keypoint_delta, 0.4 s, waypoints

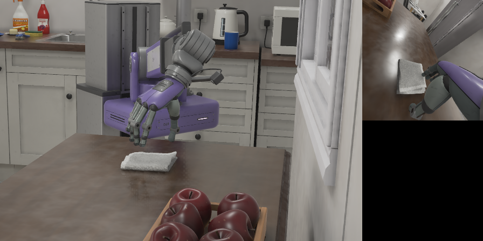R -45 350 1297, -8 100 2, -72 -5 -69, 76, tips 15 2 122, 21 93 122, 4 94 123, -13 94 119, -28 95 102. Camera 1299, 1 23 97, 100 -3 0

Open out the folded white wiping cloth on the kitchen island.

R495500500473500483525501510t500512500i500486501m500482500r500482500l500490504
